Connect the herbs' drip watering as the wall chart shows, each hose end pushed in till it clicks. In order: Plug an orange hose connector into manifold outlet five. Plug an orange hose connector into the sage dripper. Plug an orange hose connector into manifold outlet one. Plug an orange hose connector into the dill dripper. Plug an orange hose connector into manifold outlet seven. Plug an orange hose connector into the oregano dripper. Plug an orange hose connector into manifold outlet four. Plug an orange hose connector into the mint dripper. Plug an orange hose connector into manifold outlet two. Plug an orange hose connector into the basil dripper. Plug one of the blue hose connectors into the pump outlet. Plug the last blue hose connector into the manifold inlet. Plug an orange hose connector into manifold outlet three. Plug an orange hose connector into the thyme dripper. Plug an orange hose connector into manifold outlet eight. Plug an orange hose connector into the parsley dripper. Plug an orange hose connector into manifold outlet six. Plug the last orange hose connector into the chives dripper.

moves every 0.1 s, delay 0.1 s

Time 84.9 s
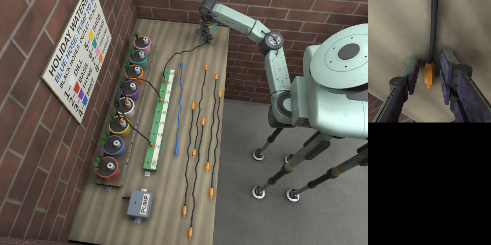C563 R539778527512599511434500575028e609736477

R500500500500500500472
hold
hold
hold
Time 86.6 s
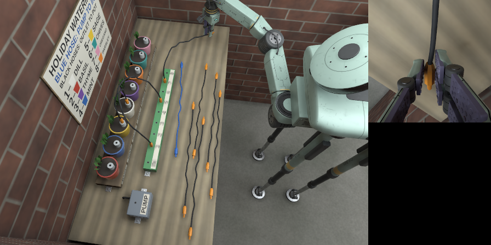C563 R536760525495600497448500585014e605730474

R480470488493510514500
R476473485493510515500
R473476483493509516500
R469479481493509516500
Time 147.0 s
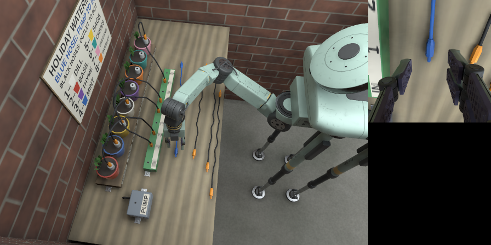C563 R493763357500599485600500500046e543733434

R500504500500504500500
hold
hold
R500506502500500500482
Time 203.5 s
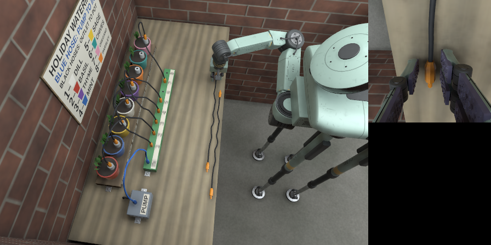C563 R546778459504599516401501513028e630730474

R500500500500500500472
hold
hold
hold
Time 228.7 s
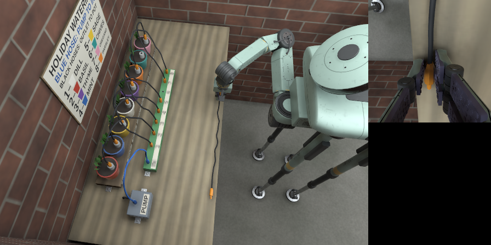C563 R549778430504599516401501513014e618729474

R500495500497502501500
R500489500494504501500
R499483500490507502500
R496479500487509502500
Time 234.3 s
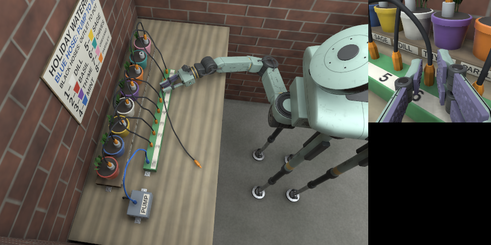C563 R479766435410519460459499591026e617782479

hold
hold
R505499502500500499500
R514497506501501498500
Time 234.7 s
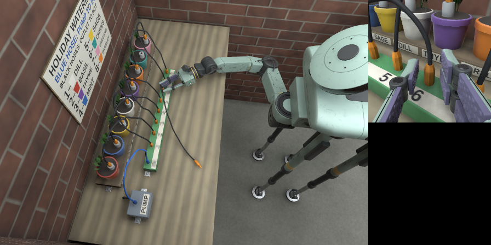C563 R479766435410519460459499591028e617782479

R524493511502504496500
R533490516503508492500
R535490517504511488500
R530492515504512486500
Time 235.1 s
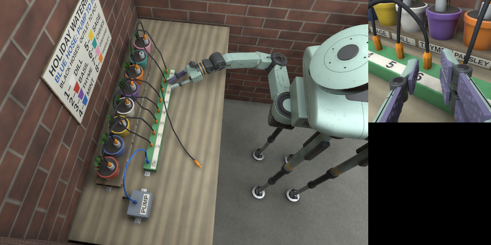C563 R490763440409528468467499594028e627776479

R524494509504512486518
R520494502504513486500
R516496492503513485500
R513497484502512485500
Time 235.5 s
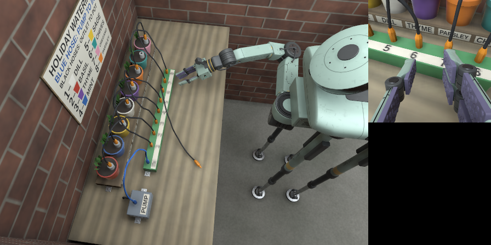C563 R501760442414550489487499599043e637749478

R511498475501512485500
R510499469500513485500
R509499461500513485500e461461492
R507499457499513485500e445480497
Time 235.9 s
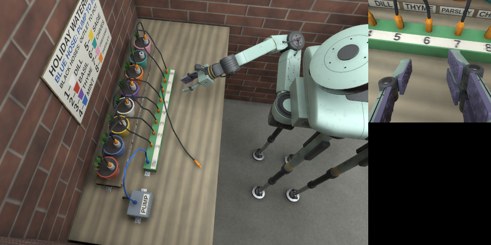C563 R505759431425566503503499600046e631732474

R506500454498513485500e433490497
R506500451498513485500e425491491
R506500450497512486500e422496485
R505501449496512485500e421499478
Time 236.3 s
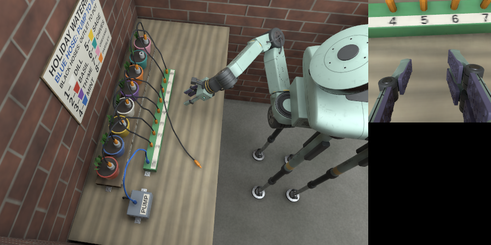C563 R508759411442580514522499598046e605726472

R505502449495513485500e433490469
R505501448495513486500e444482463
R506500449495512487500e447491463
R506500450494512487500e451496462
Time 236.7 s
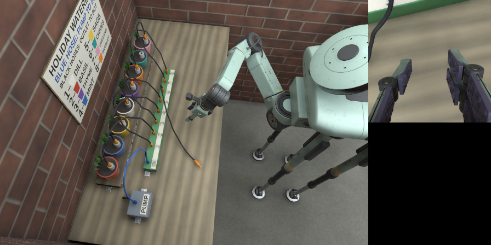C563 R510759390462591517540499592046e576721460

R505501448493513486500
R506500449492513487500
R506500450492513488500
R505502451491513489500
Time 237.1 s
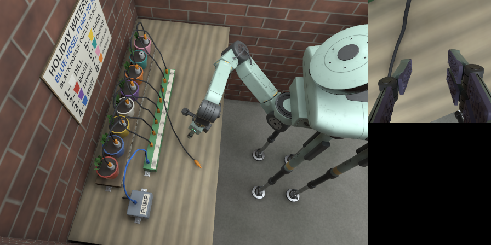C563 R513759365486598512559498581046e556717440

R505503454490512489500
R505503459490512490500e479511478
R504505465490512490500e477523485
R503509472490512491500e480527492
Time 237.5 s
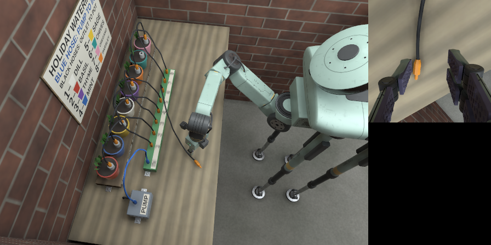C563 R515760347503600499572498569046e546721429

R502510481491510492500
R501509492493507495500
R501506498495504498500
hold
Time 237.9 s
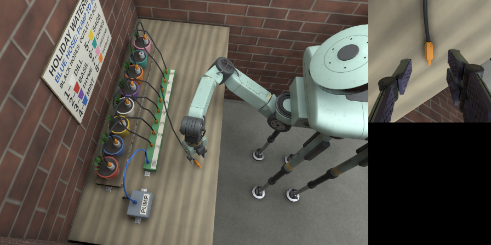C563 R516764342510599489580498561046e543727429

hold
hold
hold
R499507501500499500482
R498514502
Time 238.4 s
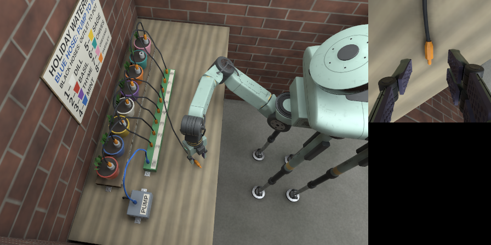C563 R516764342510599488580499560046e543728430

R497522502500498499500
R498525502500498500500
R499523502500498500500
R499516501
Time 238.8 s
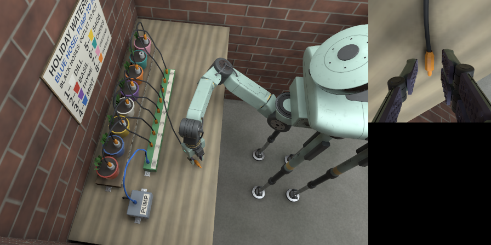C563 R515773343511599488578499562028e542732432

R500511500
R500507500
R500503500
R500501500
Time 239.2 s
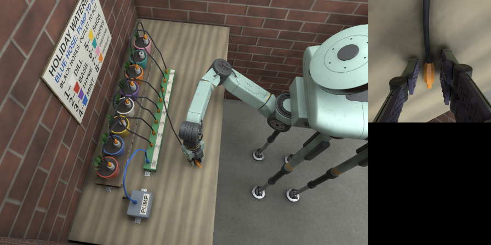C563 R515778343511599488578499563028e542734433

R500500500500500500472
hold
hold
hold
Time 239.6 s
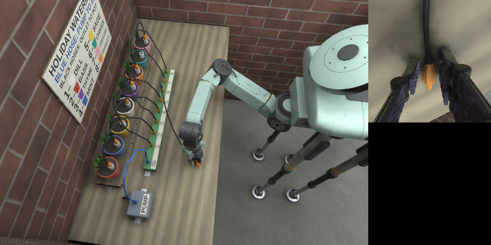C563 R515778343511599488578499563023e542734433

hold
hold
hold
hold
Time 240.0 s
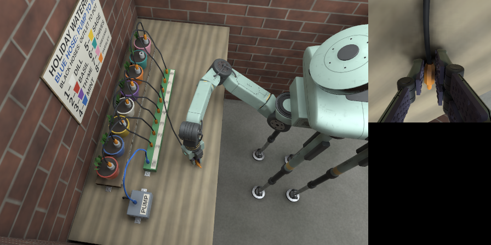C563 R515778343511599488578499563014e542734433

hold
hold
R500490500502499502500
R500478501504498503500
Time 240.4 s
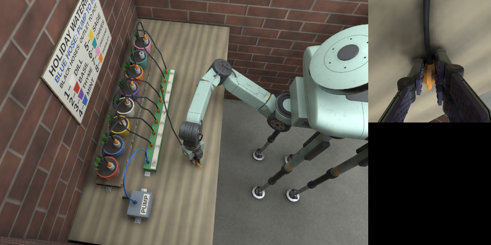C563 R515778343511599488578499563014e542734433

R500465505506496505500e504478490
R500456511509494508500e508472490
R502455523511493510500
R504460534512492511500
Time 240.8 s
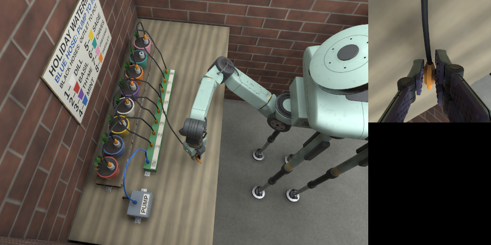C563 R515765346504600497574499567014e544726429

R505472544511493510500
R506480551510493510500
R507488554509493510500e529497535
R507493556509494510500e530504538
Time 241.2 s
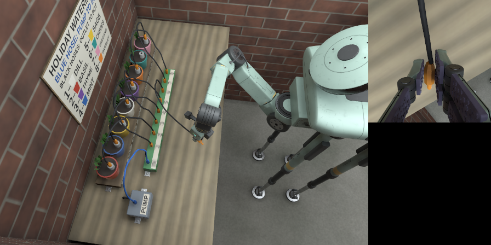C563 R517751363488599512566500575014e555716437

R507496556509494509500e532508538
R507498554508495509500e533512537
R507498555507495509500e543508537
R507498556507495509500e552505536
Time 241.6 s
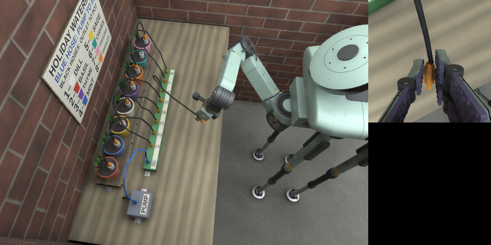C563 R520749386472594521559500581014e568720454

R505497555507494510500e552510533
R502496555507494510500e557511530
R498494556507494510500e555517526
R494493554507494511500e548523522
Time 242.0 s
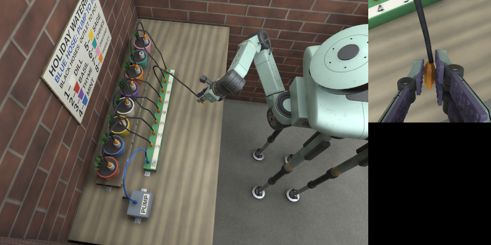C563 R522748410456586527552500585014e591724468

R489492554506494512500e550521517
R485490551506494512500e544519512
R481487550506494512500
R476487549505494512500
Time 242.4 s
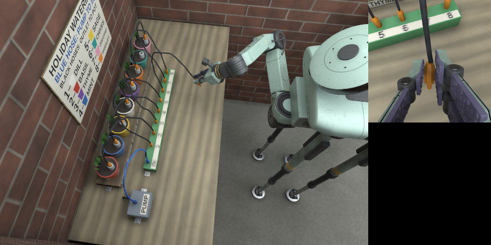C563 R518744433441575530544499590014e612733476

R471486546505495512500
R468486544505495512500
R466486540505494512500
R462487539504494512500
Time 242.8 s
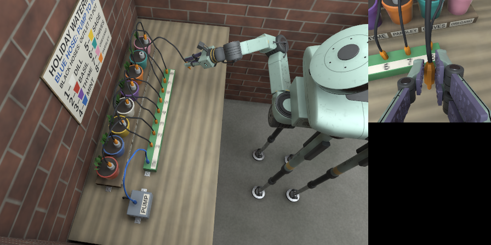C563 R505737455425560529535499594014e617746479

R458489536504494513500
R455492532504493514500
R451495525504493515500
R447498518503493514500
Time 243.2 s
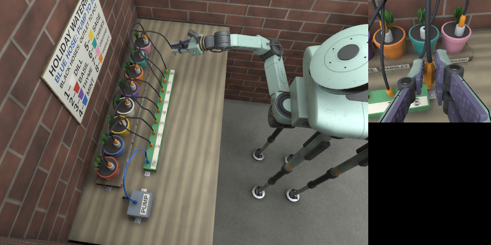C563 R490733469415546525528499596014e613754480

R445502511502494514500
R445506507502495513500
R447510504502495512500
R451512503501495510500
